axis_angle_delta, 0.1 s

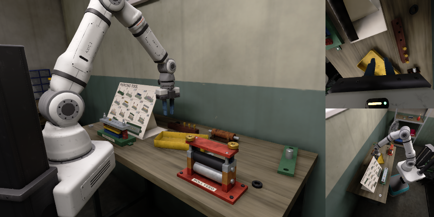R 456 -276 131, -1 1 -100, 65 -76 -1, 26. Base. Camera -494 -453 402, 95 20 -25, 20 -98 -5

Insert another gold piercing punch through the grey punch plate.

position: 3.6 -3.8 -1.6; rotation: -0.81 -0.57 0.11 0.5
base: 0.0 0.0 0.0
